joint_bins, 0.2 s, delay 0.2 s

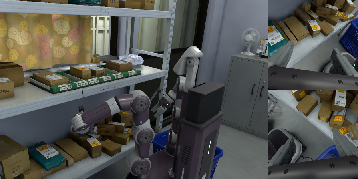R joints 54 0 -5 127 -139 -73 -119, 313 -303 276, 43 47 -77, 73 -68 0, 94. L joints 55 -3 3 117 -129 -84 -120, 339 288 333, 53 -59 -61, -75 -66 -1, 94. Torso joints 218. Base. Camera -564 1040 956, 60 -74 -31, -76 -64 7

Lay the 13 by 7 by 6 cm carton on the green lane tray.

128 129 128 129 128 129 127 254 128 128 130 127 128 129 127 255 128 128 128 128
